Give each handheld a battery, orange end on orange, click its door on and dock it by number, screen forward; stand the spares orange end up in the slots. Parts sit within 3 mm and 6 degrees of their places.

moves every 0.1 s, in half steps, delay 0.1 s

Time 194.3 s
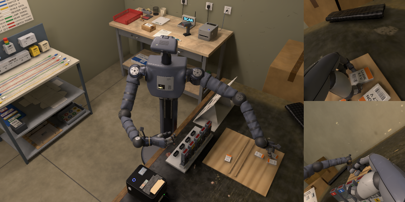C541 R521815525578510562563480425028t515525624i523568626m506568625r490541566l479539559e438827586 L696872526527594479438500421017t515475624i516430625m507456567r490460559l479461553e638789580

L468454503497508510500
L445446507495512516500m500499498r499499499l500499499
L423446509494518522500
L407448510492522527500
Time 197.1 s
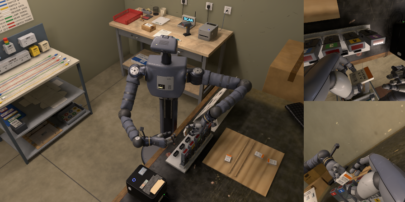C541 R521815525578510562563480425028t515525624i523568626m506568625r490541566l479539559e438827586 L546818538402518506484403516018t516475624i516429625m507455563r490457556l478458551e647774594

L460494500497510512500
L482496500
hold
hold
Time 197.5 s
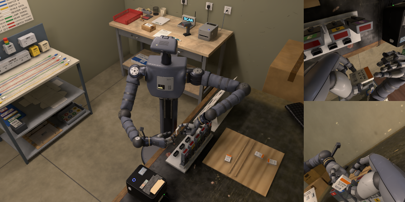C541 R521815525578510562563480425028t515525624i523568626m506568625r490541566l479539559e438827586 L536816538401509514494402520018t516475624i516429625m507455563r490457556l478458551e644775587

R508500505
R515500509502500500500
R525500516
R530500521502500500500 L500500500
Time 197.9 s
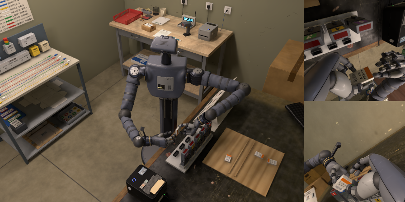C541 R522815526578510562563481425028t515525624i523568626m506568625r490541566l479539559e438828586 L536816538401509514494402520018t516475624i516429625m507455563r490457556l478458551e644775587

R530500521
R524502518t500504500i500495500m500495500
R515502513t500505500i500494500
R507502509i500493500m500494500
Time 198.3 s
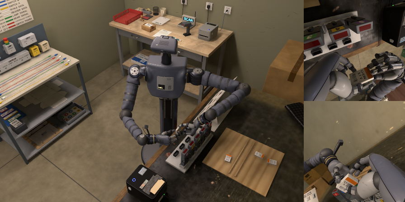C541 R528815530578509562563481425026t515526624i523567626m506567626r490541566l479539559e440830588 L536816538401509514494402520018t516475624i516429625m507455563r490457556l478458551e644775587

R504500502t500504500i500493499m500494499
Rt500503501i500494500m500495500
Rt500503500i500494500m500495500
Rt500499500i500495500m500495500
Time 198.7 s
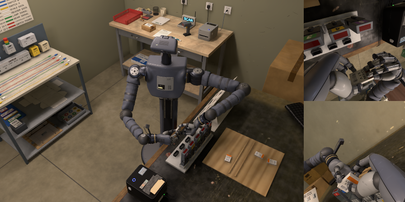C541 R530815531578509562563481424013t515531624i524558626m506560625r490541566l479539559e440830588 L536816538401509514494402520018t516475624i516429625m507455563r490457556l478458551e644775587

Ri500500499m500495500
Rm500495500
Rt500506499i500497499m500499499
Rt501514496i499492498m500496497r500500498l500500499
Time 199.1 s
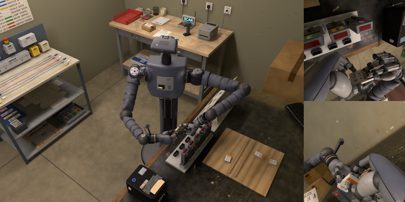C541 R530815531578509562563481424012t515529625i524556625m506555626r490541566l479539559e440830588 L536816538401509514494402520018t516475624i516429625m507455563r490457556l478458551e644775587

R500500502t502520494i498489497m499493496r500500497l500500497
Rt502521493i497489496m499491495
Ri497489496m499491495r500500497l501500497 Lt501489498i501512498
Rr500500497 Lt500496499i500504499
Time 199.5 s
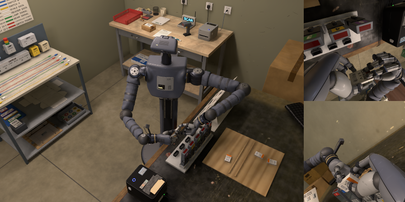C541 R530815531578509562563481424008t515532624i524554625m506555625r490540563l479539557e440831588 L536816538401509514494402520018t516475624i516429625m507455563r490457556l478458551e644775587

Rl501501498 L498500500500502500500t500501500i500499500
Rt502521493r500500497l500500498 Lt500502500i500498500
Lt500504500i500497500
Rm500492496r500501497l500500498 Lt500505500i500497500
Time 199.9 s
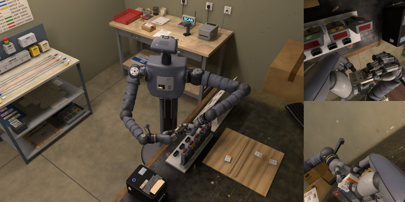C541 R530815531578509562563481425007t515532624i523554626m506554625r490540560l479540554e440831588 L536816538401509515494402520020t515476624i515427625m507455563r490457556l478458551e644775587

R500500500500500502500 L502500502t500506500i500496500m500501505r500502503l501502503
R502502502495500506500 L510498501m500502507r500503504l500501503
R503504506489500509500r499501498l500501499 L522498498500498500500m500501508r500502506l500501504
R509512511478502520500 L545500496502494498500i500501500m500500506l500501502
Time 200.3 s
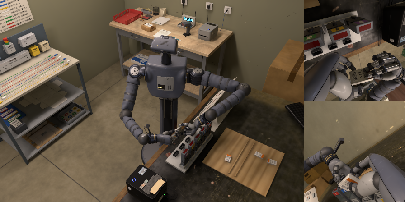C541 R530816531577511562563482425007t515532624i523553625m507554624r490541558l479540552e439830588 L537816538401509515494402520028t515482624i515423625m507457567r490459559l478459553e644775587

R513520517467504529500 L567500494505492492500t500501500i500501500l500500502
R516526522459506536500t503521493r500502499l500501499 L595504492510488483500m500499502r500500502l501502503
R520534524454506540500e463474493 L613510492514480473500r500500502
R520540524452506542500 L627520493519474464500m500500501r500500502l501501503
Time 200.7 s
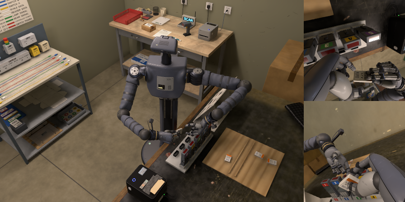C541 R532821534574539555565478428007t514532624i523553625m507554624r490542556l478541551e434827587 L551817537401514509487402515029t515483624i515423625m507457573r490460563l478460557e648774596

R520544526452506542500 L633526494522472458500r500500502
R522548526452506542500 L633532492524470456500
R522552526452506542500 L631538492524468456500
R522554526452506544500 L631540492522468456500
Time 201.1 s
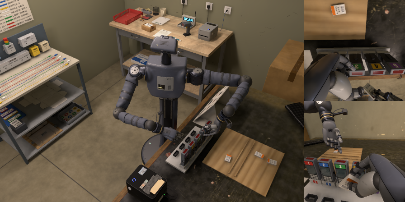C541 R536832539558576531570474433007t515532624i523553625m507554624r490543556l478541551e428822585 L579823535409541494459409495029t515484624i515423625m507457574r490460566l479461559e652773607

R522558526454506542500 L631542492522470456500
R522556524456504538500 L629544492524470456500
R518554520461504535500 L627546491524468456500
R513540513472504526500 L625548489522468456500
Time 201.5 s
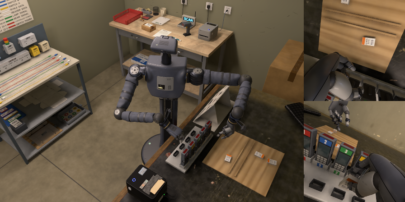C541 R540845543532595500575474439007t515532624i523553625m507554624r490543556l478541551e431822584 L608833533429569485437428469029t515484624i515423625m507457574r490460566l479461559e652773608

R507524509483502515500 L625550489522470456500
R502510504491502507500 L626550487524470456500
L624552487524470456500e483506444
Rt504521493m499493497 L622558487522470456500e478508436
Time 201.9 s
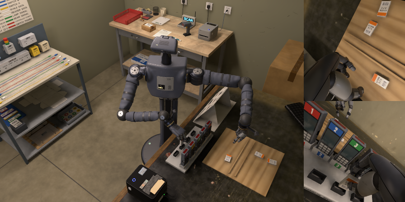C541 R541851545520597485577475441007t515532624i523553625m507554624r490543556l478541551e436825585 L636844531457589485429456444029t515484624i515423625m507457574r490460566l479461559e650775602

L620560487520470458500e472514431
R500502500 L610558488520474462500e464526429
L593550488517478465500e458528426
L565538492512484473500
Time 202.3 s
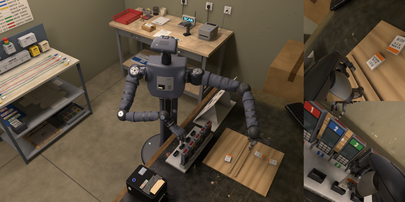C541 R541851545519597485577476441007t515532624i523554625m506554625r490543556l478541551e436826585 L662856529486599494435486425029t515484624i515423625m507457574r490460566l479461559e645778588

L541522496506490482500
L518510498
L504504498500498496500
L500500500500500498500
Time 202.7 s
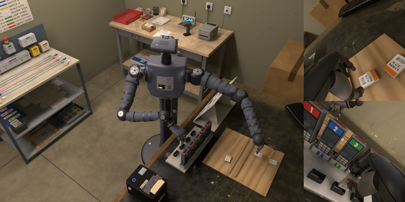C541 R541851545519597485577475441007t515532624i523554625m506554625r490543556l478541551e436825585 L673862528499600500441499419029t515484624i515423625m507457574r490460566l479461559e639782579

L500500500
R500502500
R504508498506500501500
R506514497510502501500
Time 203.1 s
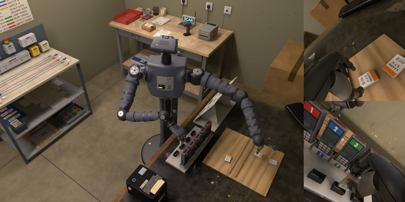C541 R541851545519597485577475441007t515532624i523554625m506554625r490543556l478541551e436825585 L673862528499600500441500419029t515484624i515423625m507457574r490460566l479461559e639782579

R506510497508502499500
hold
hold
hold
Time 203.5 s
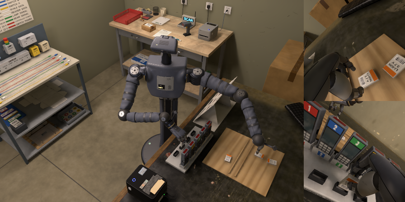C541 R542853544520598490577478439007t515532624i523554625m506554625r490543556l478541551e437825584 L673862528500600500441500419029t515484624i515423625m507457574r490460566l479461559e639782579

R498506500
R500514500500500502500i498489495
R500518500
R500516500
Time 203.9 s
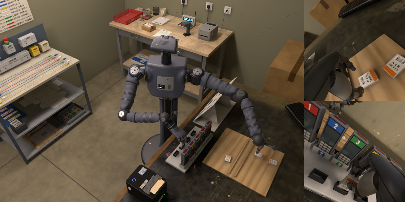C541 R542855544519598490577479439007t515532624i524553625m506554625r490543556l478541551e437826585 L673862528500600500441500419029t515484624i515423625m507457574r490460566l479461559e639782579

hold
hold
hold
R500512500t502511497i498495498m500497499 L500508500
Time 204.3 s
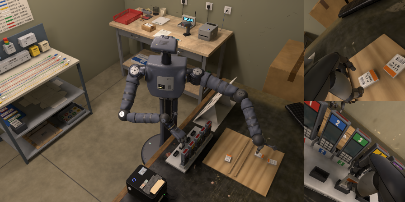C541 R542857544519598490577479439007t515532624i524553625m506554625r490543556l478541551e438827585 L673862528500600500441500419029t515484624i515423625m507457574r490460566l479461559e639782579

R500522500t500501500i500500501m500499500 L500518498
R500518502t500498500i500501500m500501500 L500528498
Rt500497500i500502500m500503500 L500534498
Rt500497499i500504499m500504499 L500534500
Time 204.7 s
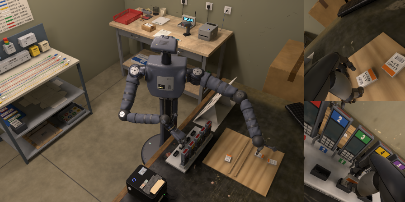C541 R542860544519598490577479439010t515530625i524555626m507555625r490543556l478541551e438828586 L673865528500600500441500419029t515484624i515423625m507457574r490460566l479461559e638784577

Rt500493500i500512500m500510500r500499502l500499501 L500528500500500498500t500496500i500504500
R500492500t500496500i500511500m500510500r500496504l501498505 L500520500t500495500i500505500
R498482500t500501500i500506500m500506500r500499505l501498505 L500512500
R494462495505500494500t500501500i499504500m500504500r500499503l501498504 Lt500496500i500505500
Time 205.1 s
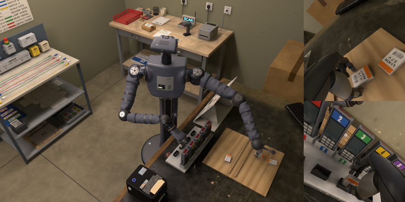C541 R542860544519598490577479439025t515524625i524564625m507564625r490542558l478540552e438828586 L673872528500600500441500419025t515481624i515426625m507457574r490460566l479461559e635787575

R489444491513500489500r500501504l500500504 Lt500497500i500504500
R480428480524498478500 Lt500497500i500505500
R470420473535496467500r500500503l500500503 Lt500499500i500502500
R459418464546494456500r500500502 Lt500493498i501508498m500500498r500500499l500499499
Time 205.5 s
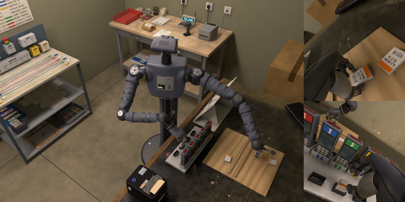C541 R540849543527596499575478438028t515525624i523568625m507568625r490541563l478539558e434823584 L673872528500600500441500419020t515478624i515429626m507457574r490460566l479461559e635788575

R454420458553494451500 Lt501486497i502513496m500500497r500500497l501500497
R452426455555494447500r500499501 Lt501485496i502514496m500500497l501500497
R454432458555494445500r500499501 Lt501484497i501514497m500500497r500500497l501500497
R455440460555494445500 L500500502m500500497r500500497l500500497
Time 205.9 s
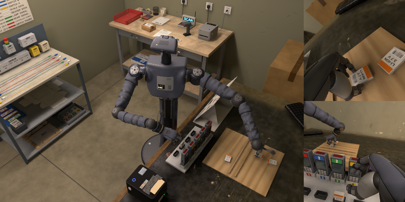C541 R532831536556576533570477433028t515525625i523568625m507568625r490541565l478539560e427819584 L673872528500600500441500419018t515477624i516431625m507457571r490460563l479461557e635788575

R457448462555494447500 Lt501485497m500500497
R463460467551494450500 Li502515496m500500497r500500497l500500498
R468470471542494458500
R480480480531496471500 Lm500500497r500499497l500499498
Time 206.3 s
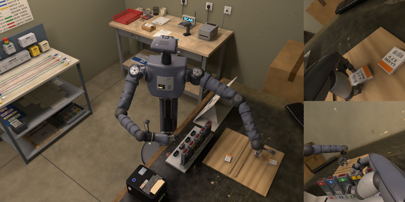C541 R524818528576532557564479426028t515525625i523568625m507568625r490540566l478539560e433824585 L673872528500600500441500419018t515476624i515430625m507456568r490460560l479461554e635788575

R487488489520496484500
R494496497509498493500
Lm500499498r500499499l500499499
hold
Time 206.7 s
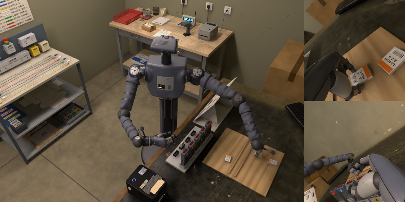C541 R521814525577511562563481425028t515525625i523568625m507568625r490540566l478539560e437826585 L673872528500600500441500419018t515476624i515431625m507456565r490459557l479460552e635788575

R500500500500500500500
L500498500r499499499l500499499
L500490500
L496480500500502502500
L484464503497506506500
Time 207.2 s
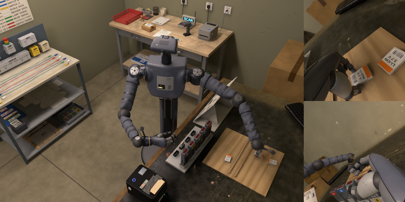C541 R521814525578511562563481425028t515525625i523568625m507568625r490540566l478539560e437826585 L673872528500600500441500419018t515476624i515431625m507455563r490458556l478458551e635787575

L469450505497508510500
L445442507494514518500
L423440507492522525500
L407442510489528531500
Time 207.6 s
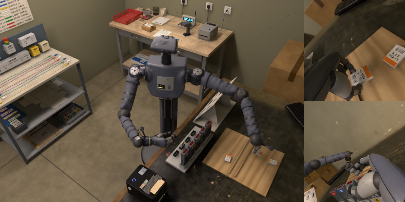C541 R521814525577511562563481425028t515525625i523568625m507568625r490540566l478539560e437826585 L666862528493600498436494424018t515476624i514431625m507455563r490458556l478458551e641781583

L399446511489530535500
L393450510491530537500
L393454508491530537500
L391456508489530537500
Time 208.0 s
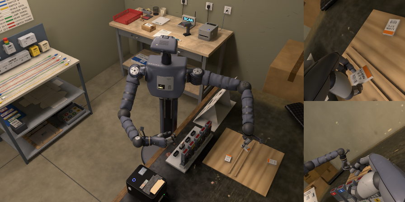C541 R521814525577511562563481425028t515525625i523568625m507568625r490540566l478539560e437826585 L644851530469595494425472440018t515476624i514431625m507455563r490458556l478458551e648776595

L389458508489532537500
L389460508489532537500
L389462508488532539500
L387462508490532539500
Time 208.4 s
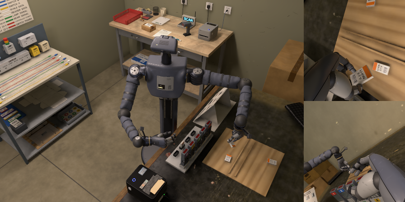C541 R521814525577511562563481425028t515525625i523568625m507568625r490540566l478539560e437826585 L620841532445583496424448461018t515476624i514431625m507455563r490458556l478458551e650774600

L387462508490532539500
L387464506488532539500
Re500502500 L385464506488532539500e493494483
L385466506489532537500t500486496i503515496r500499500
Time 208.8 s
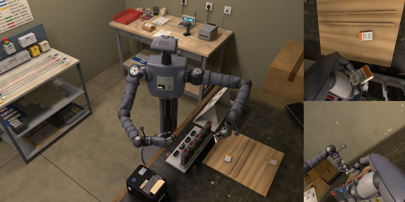C541 R521814525577511562563481425028t515525625i523568625m507568625r490540566l478539560e437826585 L596832534424565506435426483018t515476624i514431625m507455563r490458556l478458551e650774600

L383464504489532537500
L383468506488532539500
L383470506488532539500
L381474505488532539500
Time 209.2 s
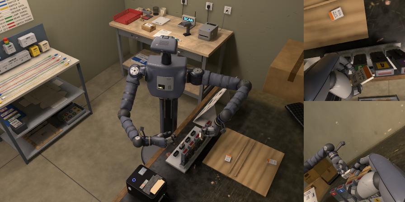C541 R521814525577511562563481425028t515525625i523568625m507568625r490540566l478539560e437826585 L571824536413544520455411503019t515476624i516431625m507455563r490457556l478458551e647774593

L381476503488532539500
L391480502489530535500e465510441
L405484504491526531500e468508449
L432488502494518524500
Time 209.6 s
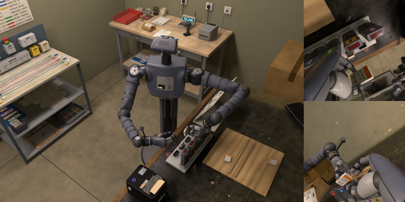C541 R521814525577511562563481425028t515525625i523568625m507568625r490540566l478539560e437826585 L546818538411523539483403518019t514476624i516431625m507455563r490457556l478458551e641776582

L458494500495510514500
L480498500497504508500
hold
hold
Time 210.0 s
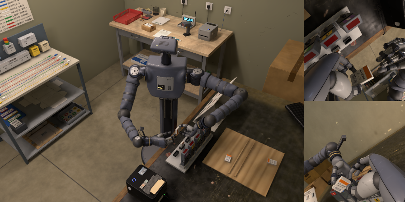C541 R521814525577511562563481425028t515525625i523568625m507568625r490540566l478539560e437826585 L536816538413514547496403523019t514476624i516431625m507455563r490457556l478458551e637778576

hold
Lt502485497
R500500502
R505500509
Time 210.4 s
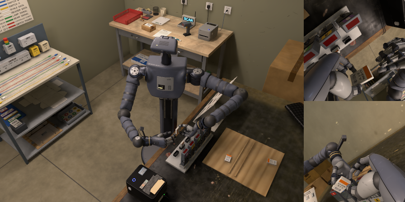C541 R521814525577511562563481425028t515525625i523568625m507568625r490540566l478539560e437826585 L536816538413514547497403522019t515476624i516431625m507455563r490457556l478458551e637778576

R513498513498502502500
R522500520496504504500
R528500527495504506500
R528502527498504504500
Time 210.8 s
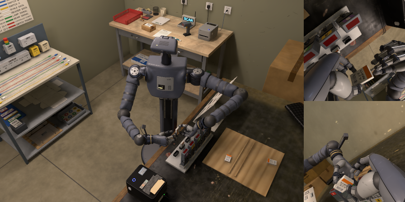C541 R524815528578513561562480424028t515525625i523568625m507568625r490540566l478539560e436828586 L536817538413514547497403522019t515476624i516431625m507455563r490457556l478458551e637778576

R522502520t500505500i500496500m500496500
R515502511t500506500i500495500
R509502507i500495500m500496500
Rt500505500i500495500m500496500
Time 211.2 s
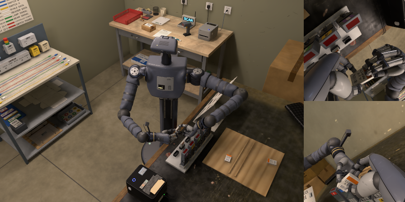C541 R529815532579515559561481423020t515530625i523564625m507565625r490540566l478539560e436830588 L536817538413514547497403522019t515476624i516431625m507455563r490457556l478458551e637778576

R502500502t500505500i500495500m500496500
Rt500505500i500495500m500495500
Rt500503500i500494500m500495500
Rt500500499i500499499m500498500
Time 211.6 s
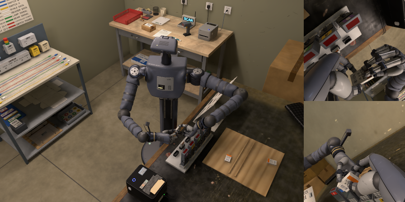C541 R529815532579515559561481423011t515533625i524560626m507560625r490540566l478539560e436830589 L536817538413514547497403522019t515476624i516431625m507455563r490457556l478458551e637778576

Rt501509497i499496498m499498498l501501499
Rt502518494i499494497m499496497r500500497l501501498
Rt502523492i498491497m499493496l501500497 Lt502485497
Rt502521493m500492497r500500497l501500497
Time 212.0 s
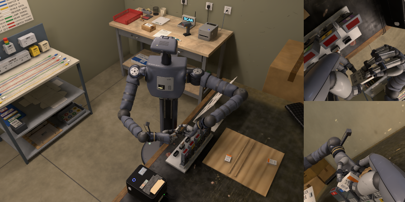C541 R529815532579515560561481423009t515535624i524558625m506559624r490540564l479539558e436830589 L536817538413514546497403522019t515476624i516431625m507455563r490457556l478458551e637778576

Rt502519493i498490497r500500497
Rr500500497l500500498 Lt502489498i501511498
Ri499490496r500500497l500500498 Lt500496499i500504499
L498500502500502500500t500501500i500499500
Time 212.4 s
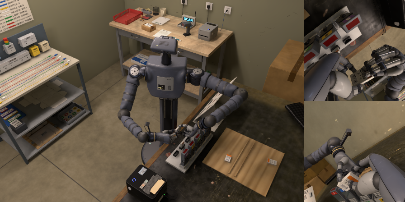C541 R529815532579515560561481423008t515536624i523558626m507559625r490540561l479539555e436830589 L536816538413514547497403522019t516477624i516431625m507455563r490457556l478458551e637778576

Rm499492496r500501497l500501498 Lt500502500i500498500
Lt500503500i500497500
Lt500504500i500496500
Rr499501498l500501498 L502498500t500505500i500495500m500501505r500502503l500502504
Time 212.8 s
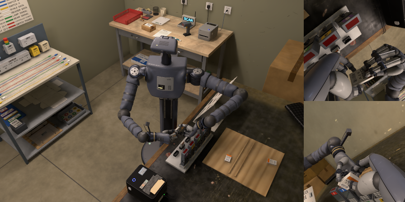C541 R529815532579515560561481423007t515536624i524558625m506559624r490541558l479540553e436830589 L536817538413514547497403522023t515479624i515427625m507455563r490457556l478458551e637778576

R500502500496500504500 L509498495m500500506r500501503l500501503
R500506500489500509500 L519498490500498498500m500500506r500502507l501502506
R500514498478502520500r500502499l500501499e481478490 L540498483499498494500m499500506r500500504l501500503
R500522498469504529500e473470488 L560500475495498486500m499501505r500500504l500500503
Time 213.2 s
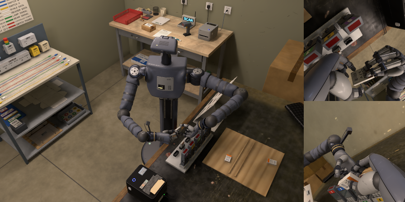C541 R529816532578521558562479424007t515535624i524557625m506559624r490542556l478541551e436829588 L539816537413515547496403522029t515484624i515423625m507456570r490459562l478460556e638778576

R500528498461504535500e471468487 L585510471491500471500r500500502l500500502
R502536500456504538500 L603522469486500457500r500500502
R502542500454506542500 L611534470483500444500
R504546500454506542500 L615546472480498436500r500501501l501500501
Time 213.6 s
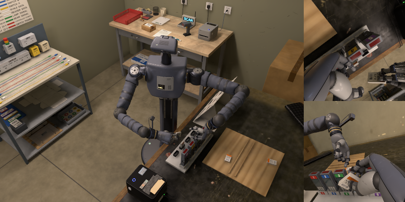C541 R529825531569557544566475429007t515535624i524557625m506558624r490543555l478542550e430823585 L558820531419539544473409530029t515484624i515423625m506457574r490459565l478460558e640774580

R504548500454504542500 L615558474478498434500r500501501
R504550500456504542500 L613564476478500434500
R506554501456506542500 L611568476480500434500l500501501
R506558501454506542500 L609570476480498434500
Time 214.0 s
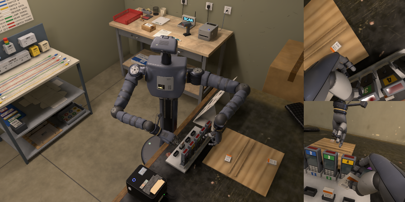C541 R529837530548586518572474436007t515535624i524557625m506558624r490543555l478542550e426818583 L584834525447577535435436541029t515484624i515423625m506457574r490460566l479460559e642773583

R504558502458504538500 L604576477480498434500e495504490
R504552502465504533500 L600580479479500438500
R504538500474502522500 L588576480481500444500
R502524500483502515500 L574570483484500452500
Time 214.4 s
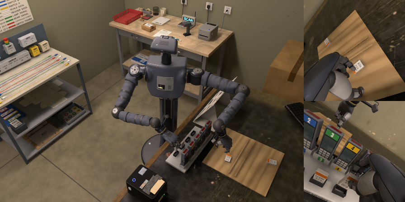C541 R529849530524597491576475440007t515535624i524557625m506558624r490543555l478542550e427818583 L607851520486597522414477546029t515484624i515423625m506457574r490460566l478461560e641775582

R500512500 L551552487489500465500
R500504500498500502500 L531532493492500479500
Rt503520492m500493497 L514516497495500490500
hold
